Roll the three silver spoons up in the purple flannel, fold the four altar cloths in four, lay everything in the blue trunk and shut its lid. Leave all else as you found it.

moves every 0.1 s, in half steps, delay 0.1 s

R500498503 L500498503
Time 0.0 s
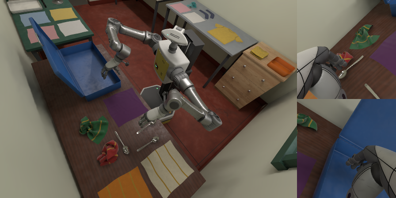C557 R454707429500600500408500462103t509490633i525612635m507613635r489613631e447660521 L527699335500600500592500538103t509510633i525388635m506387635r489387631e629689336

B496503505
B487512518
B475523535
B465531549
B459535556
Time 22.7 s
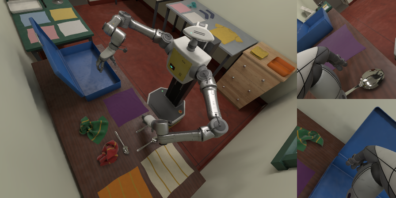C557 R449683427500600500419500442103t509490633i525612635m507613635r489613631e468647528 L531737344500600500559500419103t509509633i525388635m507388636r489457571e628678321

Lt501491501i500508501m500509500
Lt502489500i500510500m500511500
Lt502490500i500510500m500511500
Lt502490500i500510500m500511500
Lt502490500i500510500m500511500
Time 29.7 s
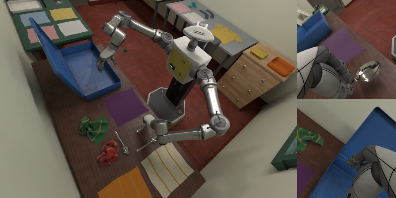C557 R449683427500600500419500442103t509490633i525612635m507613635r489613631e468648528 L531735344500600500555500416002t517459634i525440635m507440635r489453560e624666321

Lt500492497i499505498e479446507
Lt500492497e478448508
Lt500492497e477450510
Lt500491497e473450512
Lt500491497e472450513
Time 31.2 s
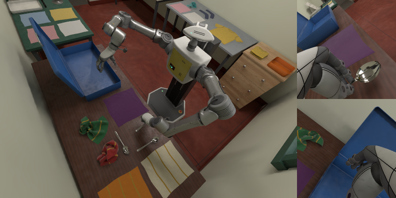C557 R449683427500600500419500442103t509490633i525612635m507613635r489613631e468648528 L526733347501600500568500427002t517459634i525441635m507440635r489453560e609631331

L470488525499472502500t499492497
L469490524499472502500t499491498
L469492524500472500500t499491498
L467492525500472500500t499491498
L469492526499472502500t499491497
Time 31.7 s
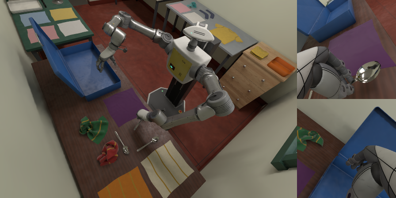C557 R449683427500600500419500442103t509490633i525612635m507613635r489613631e468648528 L517731353501600500584499446002t517459635i525441635m507440635r489453560e605627334

L469492526499472502500t499491497m500504499
L467494525500472500500t499491497
L466496524502470501500t499491497
L466498524500470503500t499492497m499505498
L467498525499472502500t499492497
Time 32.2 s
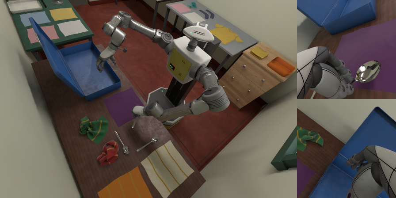C557 R449683427500600500419500442103t509490633i525612635m507613635r489613631e468648528 L508730359501600500596500471002t517459634i525441635m507440635r489453560e598625338

L466498527499472502500t499491497
L466498527500472500500t499491497
L465500526500472500500t499491497
L463502524499472502500t499491497
L465504526499472502500t499491497
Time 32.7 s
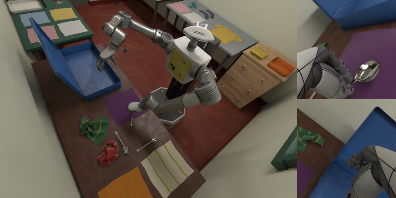C557 R449683427500600500419500442103t509490633i525612635m507613635r489613631e468648528 L498731366501600500600499496002t517459634i525441635m507441635r489453560e587622344

L463504527499472502500t499491497
L463506527499472502500t499491497e449508529
L462508526499472502500t499491497e450516524
L462510526500472500500t499491497e453524521
L461512527500472500500t499491497e451528520
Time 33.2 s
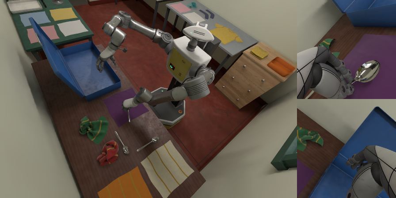C557 R449683427500600500419500442103t509490633i525612635m507613635r489613631e468648528 L488733373501600500598499521002t517459634i525441635m507441635r489453560e575624352

L461514527499472502500t499491497e451532520
L461514527499472502500t499491497e453534521
L462516526499472502500t499492497e453542521
L460516525499472502500t499492497e451540527
L459516526500472500500t498491497i500504499
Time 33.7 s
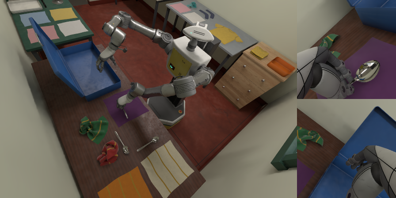C557 R449683427500600500419500442103t509490633i525612635m507613635r489613631e468648528 L477738379501600500589499546002t517459634i525441635m507441635r489453560e563632358

L470512522500478500500t498491497
Lt498491498
Lt498491497
L504496498t498491497
L503498500t498491497
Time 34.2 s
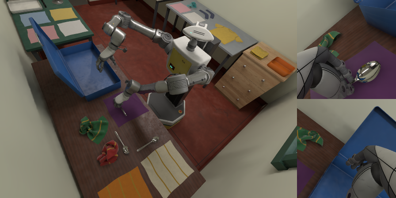C557 R449683427500600500419500442103t509490633i525612635m507613635r489613631e468648528 L473739382501600500584499554002t517459634i526441635m507441635r489453560e558634362

Lt498492497
Lt498492497
L503502500t498492497
L503506500t498491497
L503510500t498491497
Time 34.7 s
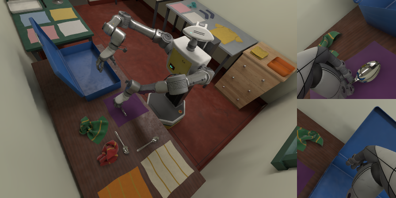C557 R449683427500600500419500442103t509490633i525612635m507613635r489613631e468648528 L472740382501600500584499554002t517459634i526441635m507441635r489453560e557635362

L503510500t498492497
L503510500t498492497
L503508500t498492498
Lt498492498
Lt498491498
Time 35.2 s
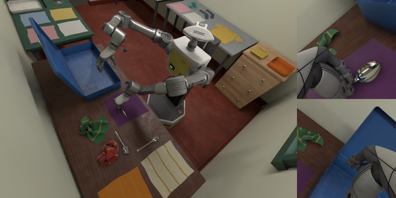C557 R449683427500600500419500442103t509490633i525612635m507613635r489613631e468648528 L472743382501600500584499554002t517459634i526441635m507441635r489453560e557637361

Lt498491497
Lt498491497
Lt499494498i499503499m500503499
Lt500498500i500501500m500501500
Lt500501500i500499500m500499500
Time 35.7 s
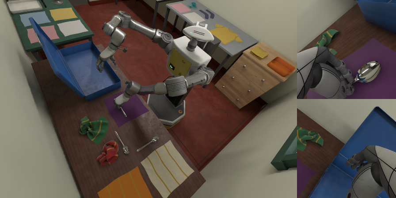C557 R449683427500600500419500442103t509490633i525612635m507613635r489613631e468648528 L472743382501600500584499554003t517459634i526440636m507440636r489453560e557637361

hold
Lt500501500i500499500
Li500499500m500499500
Lt499503500i500497500m500497500
Lt499506500i500493500m500493500r500502504
